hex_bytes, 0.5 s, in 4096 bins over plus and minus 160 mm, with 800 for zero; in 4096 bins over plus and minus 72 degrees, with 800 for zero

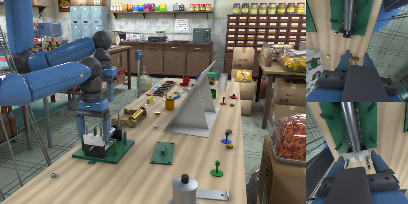R -196 361 840, 0 100 1, 96 0 -28, 83. L -191 287 1040, 0 100 1, -96 0 28, 43. Base. Camera 1273, 0 28 96, 100 -1 0

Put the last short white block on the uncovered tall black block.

80B8034928008008001EA8008008008008008008A3800800800
